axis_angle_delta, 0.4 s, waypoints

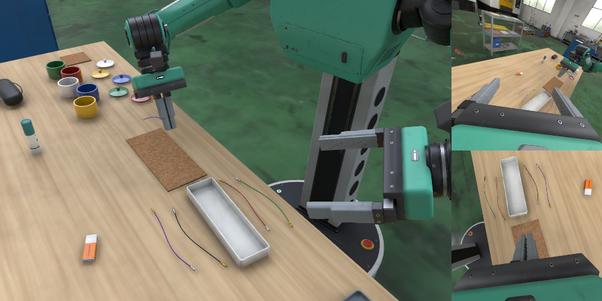R 526 -134 942, 14 46 -88, 95 -30 -1, 3. L 617 304 1111, 39 -86 -32, -88 -45 13, 110. Camera 981 473 1435, -58 -55 -60, -69 72 1

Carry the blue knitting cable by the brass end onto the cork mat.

right position: -0.3 -1.1 -0.3; rotation: -0.68 0.67 0.31 0.2; gripper: 0.0
left position: 0.0 0.0 0.0; rotation: 0.65 -0.75 0.08 0.1
